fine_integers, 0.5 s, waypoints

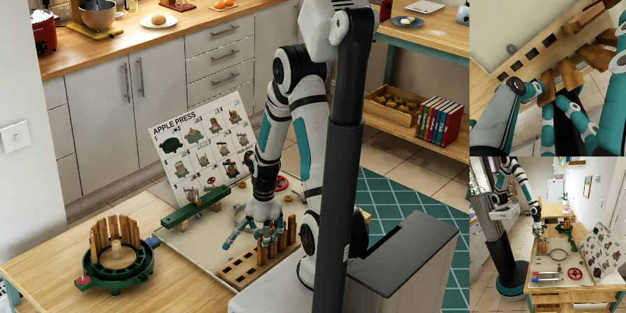R 424 -192 124, 0 0 -100, -100 1 0, 22, tips 0 -19 147, 113 -36 129, 11 15 146, -11 16 147, -112 -37 129. Base. Camera -493 864 1251, 60 -61 -52, -72 -70 0
42405,-19183,12409,22137,-22273,-39,2184,0,-1869,14659,11303,-3631,12877,1126,1524,14628,-1117,1551,14707,-11244,-3660,12893,0,0,0

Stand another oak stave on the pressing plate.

42452,-19116,12425,22139,-22271,-44,1065,0,-1369,14659,11311,-3629,12869,804,1103,14640,-817,1051,14607,-11251,-3657,12886,-8,-13,-4
